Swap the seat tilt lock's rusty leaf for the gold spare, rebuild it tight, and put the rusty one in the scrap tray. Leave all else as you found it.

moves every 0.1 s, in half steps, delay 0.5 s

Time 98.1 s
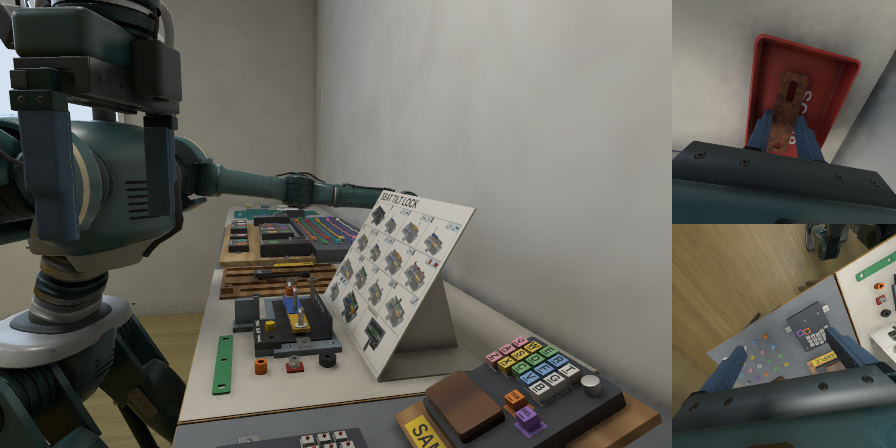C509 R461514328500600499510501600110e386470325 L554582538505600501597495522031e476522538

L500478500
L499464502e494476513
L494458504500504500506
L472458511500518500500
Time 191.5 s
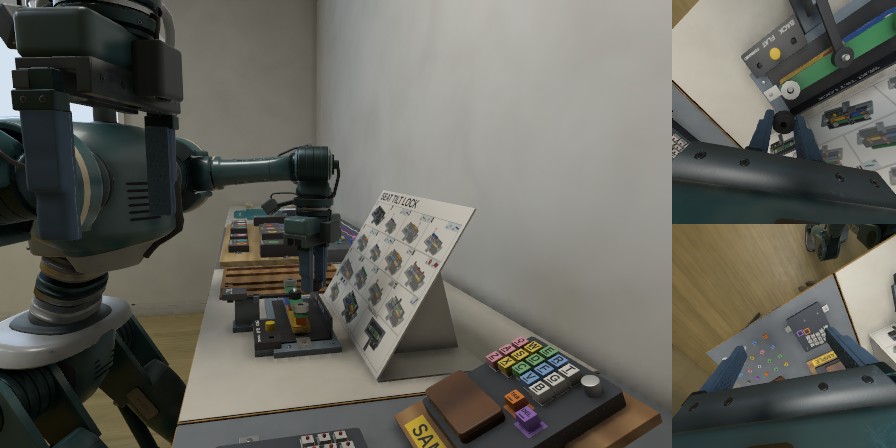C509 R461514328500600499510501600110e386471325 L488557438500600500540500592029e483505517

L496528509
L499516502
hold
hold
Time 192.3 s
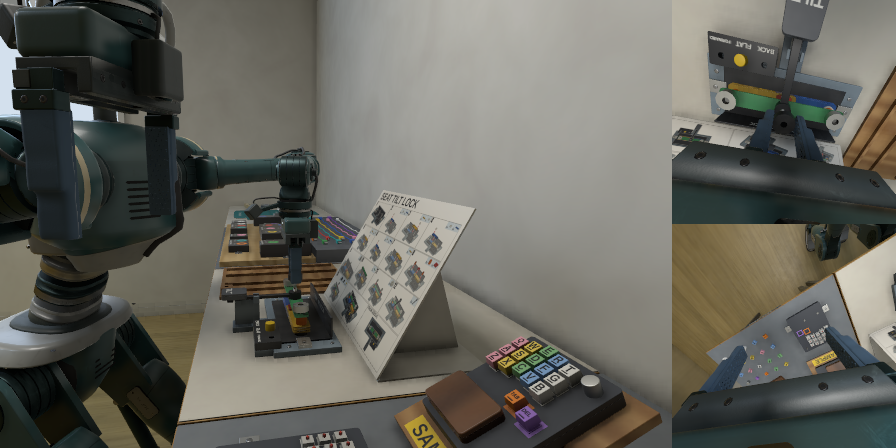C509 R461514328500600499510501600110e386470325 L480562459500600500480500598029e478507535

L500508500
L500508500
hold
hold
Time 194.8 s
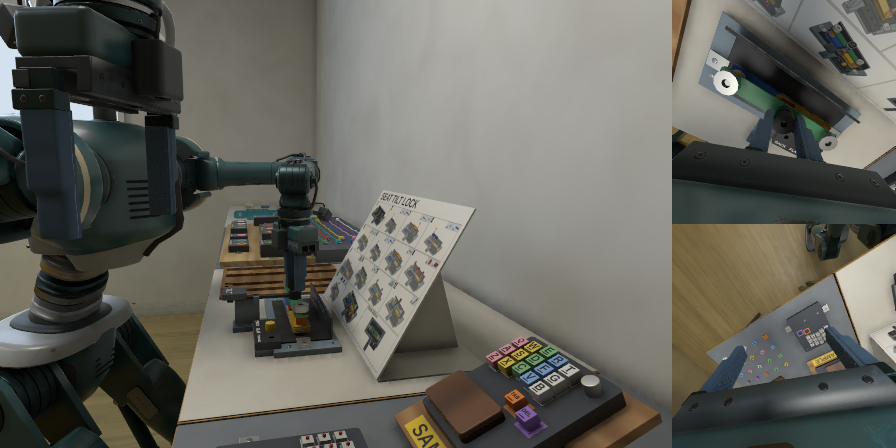C509 R461514328500600499510501600110e386470325 L480565459500600501538501407029e478510534

L498502499501610498500e501496498
L498502499499610497500
L498502499500604500500
L500502500500566500500
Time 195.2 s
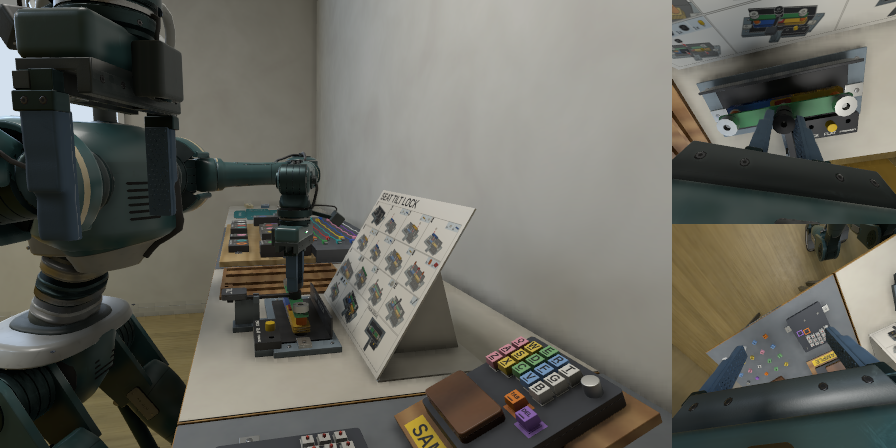C509 R461514328500600499510501600110e386471325 L480566458500600501460501408029e478510534

L500502500500526500500
hold
hold
L500502500500500500511
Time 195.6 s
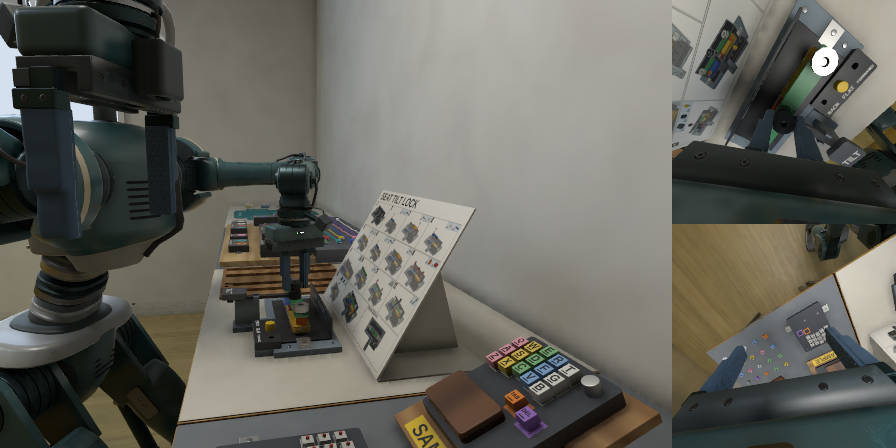C509 R461514328500600499510501600110e386470325 L480566458500600500407500463029e478510534

hold
hold
hold
L500500500500492500500
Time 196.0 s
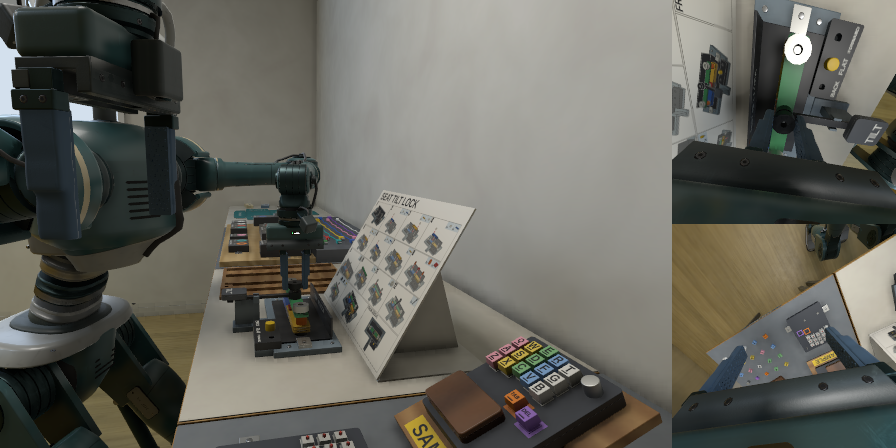C509 R461514328500600499510501600110e386470325 L480566458500600500402500483029e478510534

L500500500500458500500
L500500500500418500500
L500498500500398500500e500496500
L500500500500394500500
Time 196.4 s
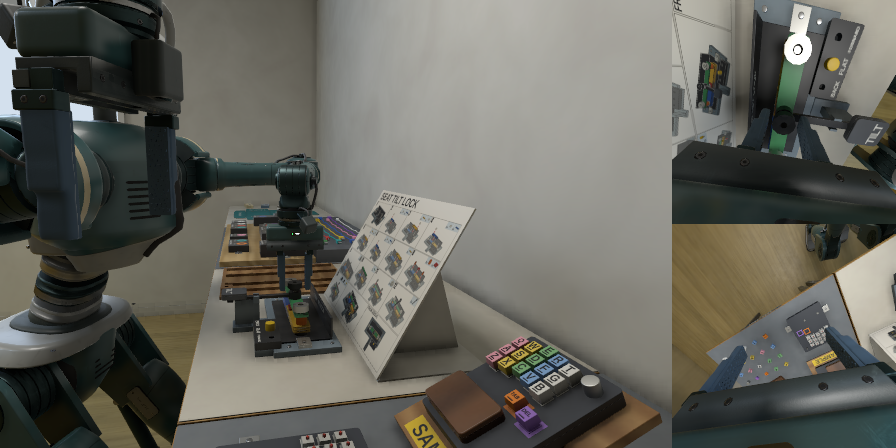C509 R461514328500600499510501600110e386470325 L480566458500600500401500483040e478510534

L500500500500394500500
L499500502500394500500e499496502
L500500500500394500500
L500500500500394500500
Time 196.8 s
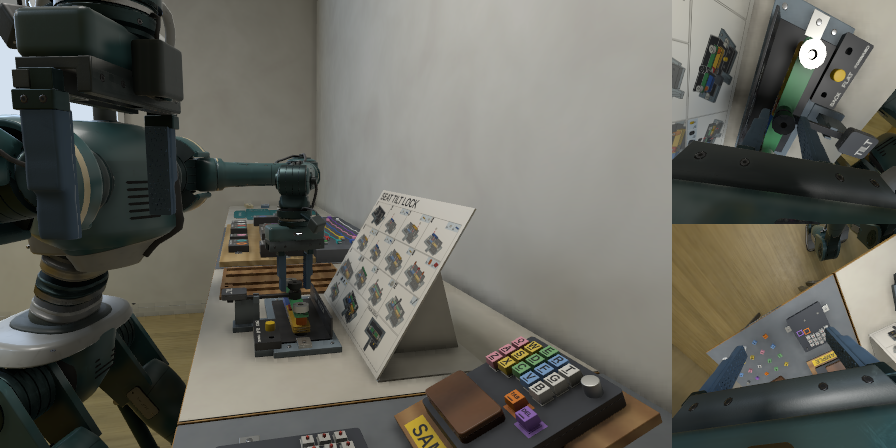C509 R461514328500600499510501600110e386470325 L480566458500600500416500446040e478510534

L500500500500394500500e500498500
L500500500500392500500
L500500500499394502500
L500500500497394501500e498494504
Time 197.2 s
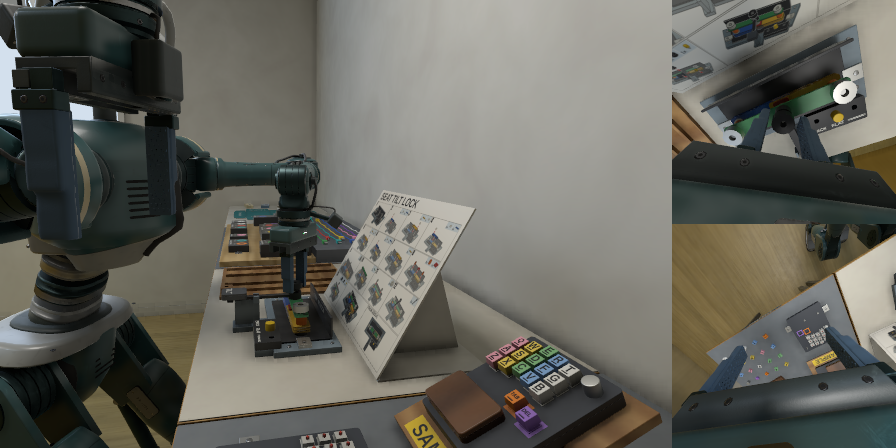C509 R461514328500600499510501600110e386470325 L480566459500600501476501403040e478510534

L500500500500394500500
L500500500500394500500
L500500500500394500500
L500500500500394500500
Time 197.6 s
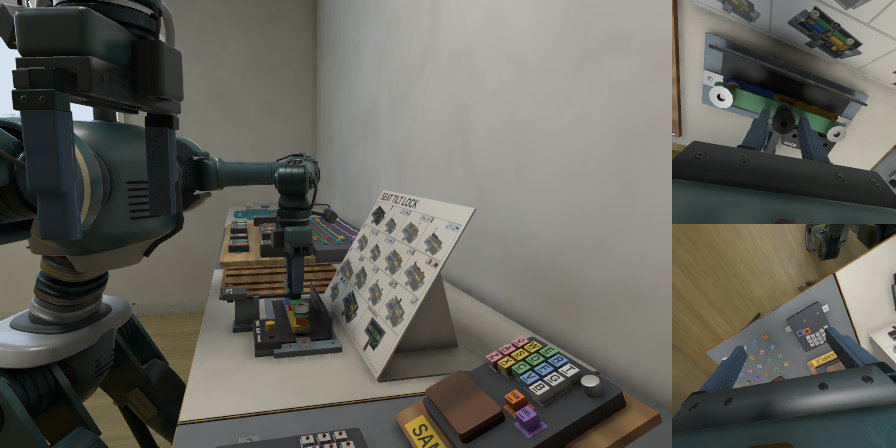C509 R461514328500600499510501600110e386470325 L480566458500600501551501414040e478510534

L500500500499394502500e500498500
L500500500499394502500
L500500500500394500500
L500500500500394500500e500498500
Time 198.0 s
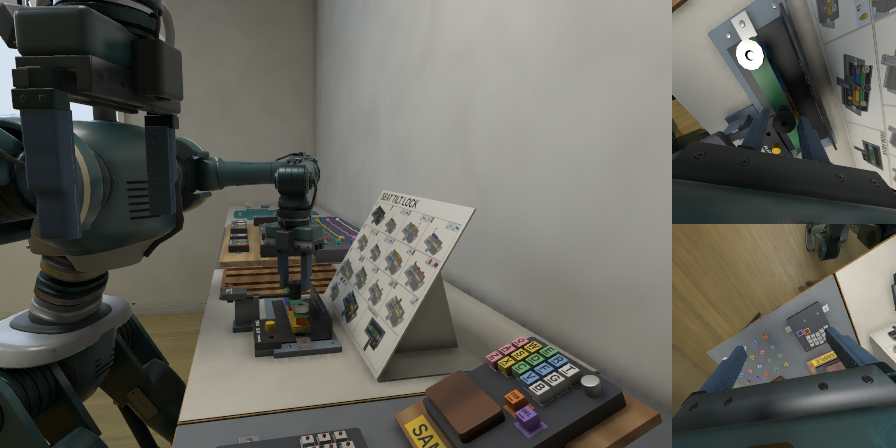C509 R461514328500600499510501600110e386470325 L480566458500600500596500473040e478509534

L500500500500394500500
L500500500500400500500
L500500500498436499500
Le498494504
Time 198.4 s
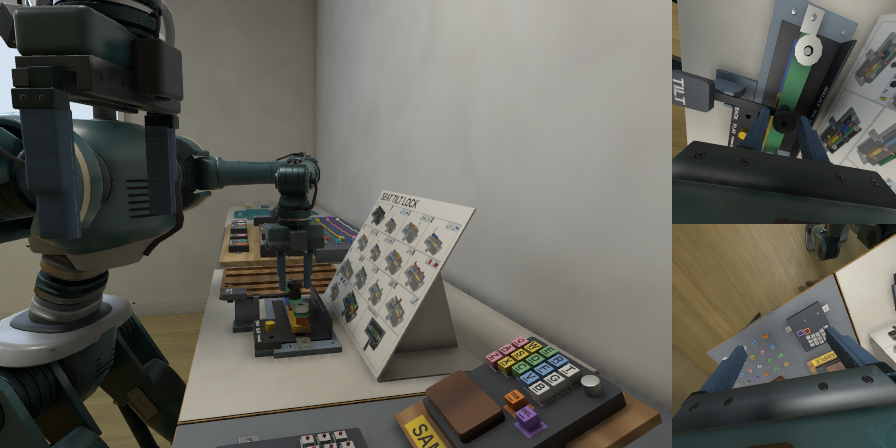C509 R461514328500600499510501600110e386470324 L480566458500600501588500548040e478509534

L500500500499496502500
hold
hold
L503500508
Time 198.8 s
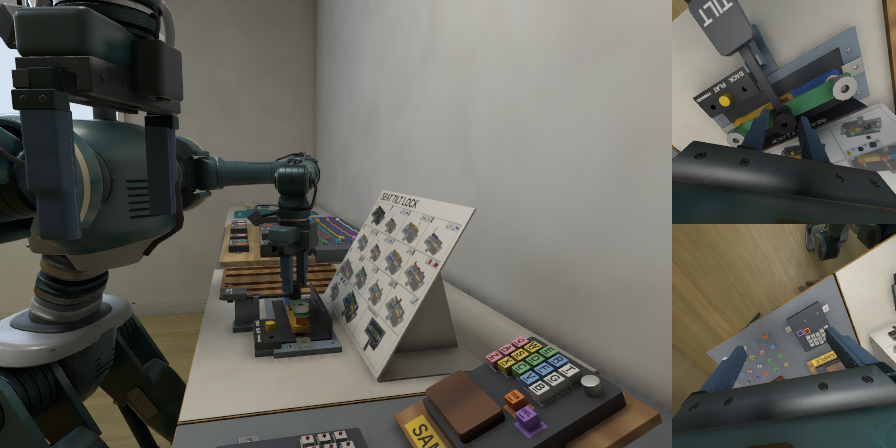C509 R461514328500600499510501600110e386470325 L480566458500600501535499594040e478509534

L502500514
L489500517
L477500515
L477500524
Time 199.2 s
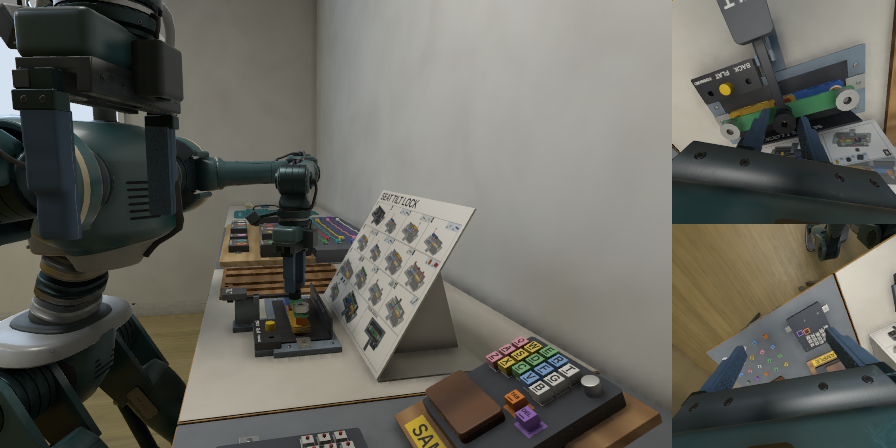C509 R461514328500600499510501600110e386470325 L480566458500600500530500595040e478509534

L488502534
L503502539
L517502537
L528500525
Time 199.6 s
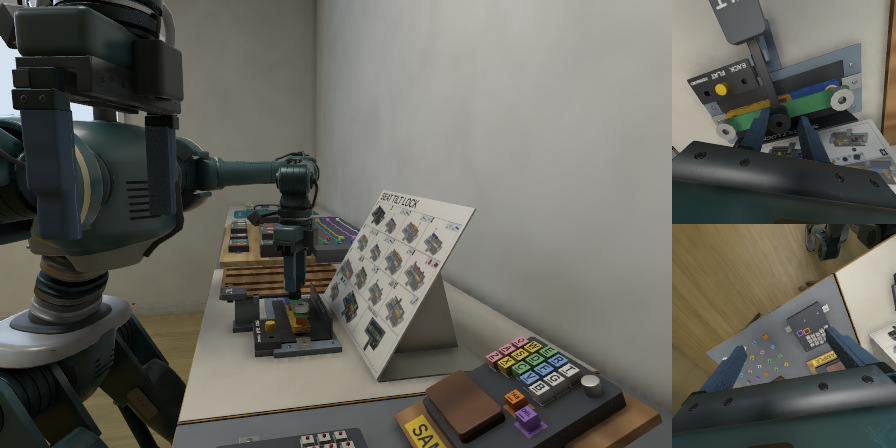C509 R461514328500600499510501600110e386470325 L479566460500600500531500595041e477509537

L535500511
L541500498502498496500
L542502487
L533502478
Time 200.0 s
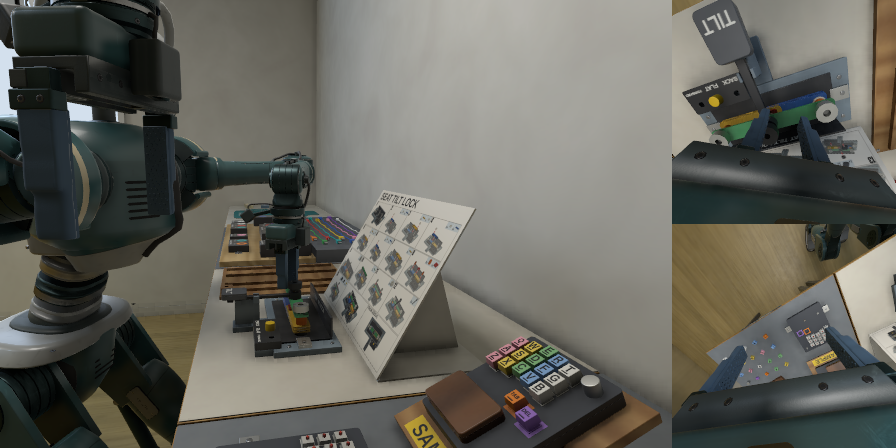C509 R460514328501600499510501600110e386470325 L477566467499600500531500595040e474509543

L525502472
L512502466
L497502461
L482502464
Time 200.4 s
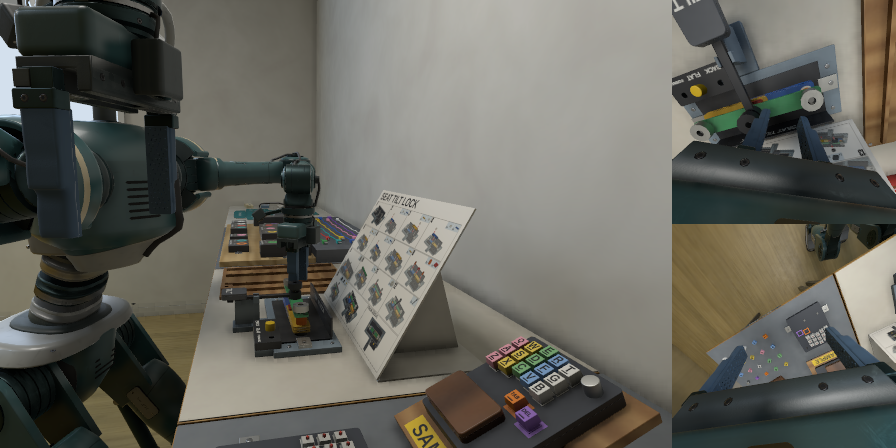C509 R461514329500600499510501600110e386470325 L483566469500600501531499595039e474509543

L471502472e510496480
L461500488e504496493
L456500503e498494504
L462500515
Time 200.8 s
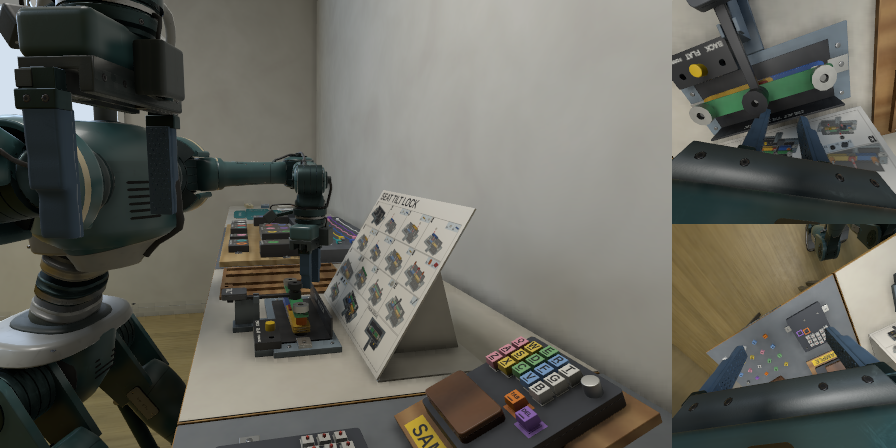C509 R461514328500600499510501600110e386470325 L488566464501600501530499595039e477509538

L466500519
L477500524
L488500534
L503500539
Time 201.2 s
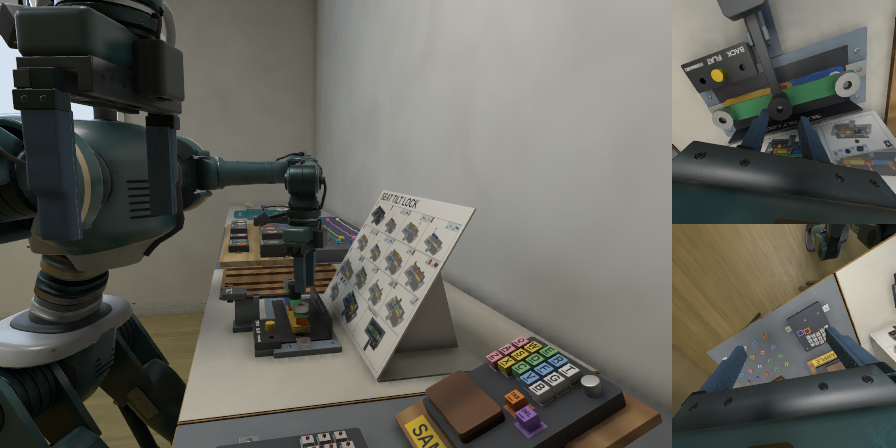C509 R461514328500600499510501600110e386471325 L483566459501600500530499595041e478509535

L517500537
L528500525
L535500511
L542500496
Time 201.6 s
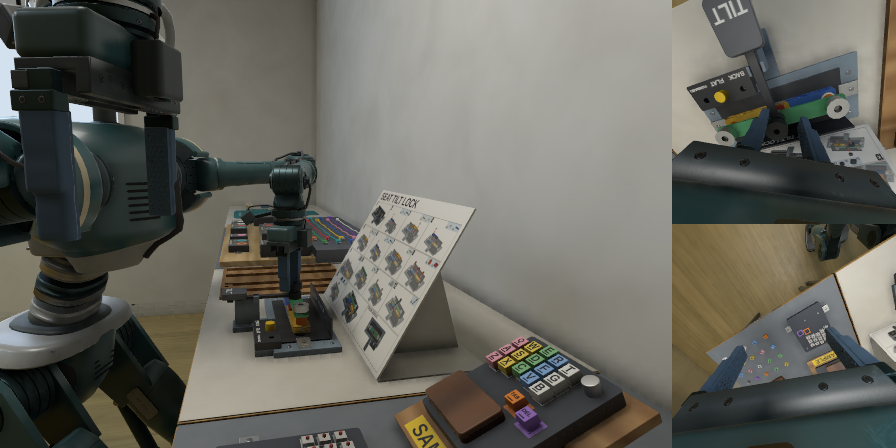C509 R460514328500600499510501600110e386471325 L476566463500600500531500595041e476509539

L543500485
L533500478
L527500473
L512500466
